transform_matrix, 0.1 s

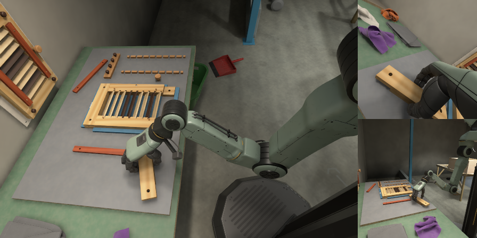R 420 361 45, 2 4 -100, 47 88 5, 58, tips 19 17 149, 31 94 150, 8 95 150, -13 48 80. Base. Camera 60 408 746, 50 -30 -81, -62 -78 -10
matrix: -0.884 0.467 0.022 0.420 0.468 0.883 0.045 0.361 0.002 0.050 -0.999 0.045; gripper: 0.058; thumb: 0.019 0.017 0.149; index: 0.031 0.094 0.150; middle: 0.008 0.095 0.150; ring: -0.013 0.048 0.080
base: 0.000 0.000 0.000

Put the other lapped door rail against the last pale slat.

matrix: -0.884 0.467 0.023 0.420 0.468 0.883 0.045 0.361 0.001 0.051 -0.999 0.045; gripper: 0.050; thumb: 0.019 0.023 0.149; index: 0.031 0.089 0.150; middle: 0.008 0.090 0.150
